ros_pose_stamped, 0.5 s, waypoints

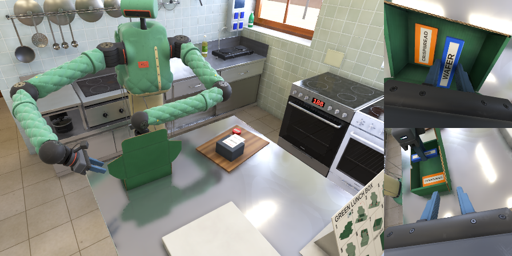R 854 -402 196, -9 72 -69, 99 12 0, 36. L 748 -199 113, 0 0 -100, -13 99 0, 31. Base. Camera 1715 -339 938, -76 31 -57, 37 93 1
right_pose: {position: {x: 0.8540, y: -0.4024, z: 0.1961}, orientation: {x: -0.609, y: -0.689, z: -0.258, w: 0.296}}
right_gripper: {position: 0.0363}
left_pose: {position: {x: 0.7478, y: -0.1992, z: 0.1132}, orientation: {x: -0.063, y: 0.998, z: -0.001, w: 0.000}}
left_gripper: {position: 0.0305}
base: {forward: 0.0000, left: 0.0000, turn_left: 0.000}

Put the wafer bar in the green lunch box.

right_pose: {position: {x: 0.8547, y: -0.4037, z: 0.1950}, orientation: {x: -0.609, y: -0.689, z: -0.258, w: 0.296}}
left_pose: {position: {x: 0.7489, y: -0.2002, z: 0.0810}, orientation: {x: -0.063, y: 0.998, z: 0.000, w: 0.000}}
left_gripper: {position: 0.0273}
base: {forward: -0.0001, left: 0.0000, turn_left: 0.000}
